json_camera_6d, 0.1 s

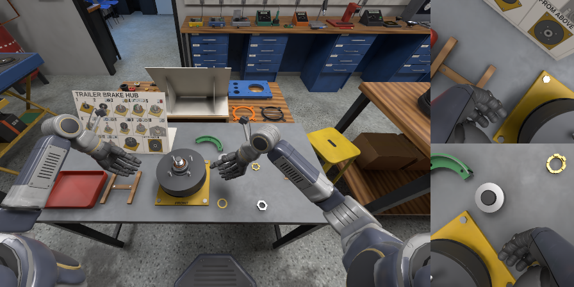R 9 94 623, -86 41 31, 45 31 84, 58, tips 15 10 124, 21 84 126, 4 84 125, -13 84 122, -27 83 111. L -293 76 609, 83 45 32, 49 -33 -81, 58, tips 15 -11 124, 21 -83 125, 4 -84 125, -12 -84 122, -27 -86 110. Base. Head 0 50. Camera 677, 0 -64 -77
{"right": {"position": [0.009, 0.094, 0.623], "rotation": [-0.255, -0.857, 0.449, 0.447, 0.307, 0.840], "gripper": 0.058, "thumb": [0.015, 0.010, 0.124], "index": [0.021, 0.084, 0.126], "middle": [0.004, 0.084, 0.125], "ring": [-0.013, 0.084, 0.122], "little": [-0.027, 0.083, 0.111]}, "left": {"position": [-0.293, 0.076, 0.609], "rotation": [0.262, -0.827, 0.498, 0.488, -0.332, -0.808], "gripper": 0.058, "thumb": [0.015, -0.011, 0.124], "index": [0.021, -0.083, 0.125], "middle": [0.004, -0.084, 0.125], "ring": [-0.012, -0.084, 0.122], "little": [-0.027, -0.086, 0.110]}, "base": [0.000, 0.000, 0.000], "head": [-0.001, 0.871]}

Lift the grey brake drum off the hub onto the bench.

{"right": {"position": [-0.001, 0.091, 0.632], "rotation": [-0.147, -0.830, 0.538, 0.435, 0.434, 0.789], "gripper": 0.059, "thumb": [0.015, 0.010, 0.124], "index": [0.021, 0.084, 0.126], "middle": [0.004, 0.084, 0.125], "ring": [-0.013, 0.084, 0.122], "little": [-0.027, 0.086, 0.110]}, "left": {"position": [-0.274, 0.084, 0.627], "rotation": [0.152, -0.815, 0.559, 0.449, -0.447, -0.774], "gripper": 0.058, "thumb": [0.015, -0.010, 0.124], "index": [0.021, -0.082, 0.126], "middle": [0.004, -0.084, 0.125], "ring": [-0.012, -0.084, 0.122], "little": [-0.027, -0.086, 0.110]}, "base": [0.000, 0.000, 0.000], "head": [0.000, 0.871]}
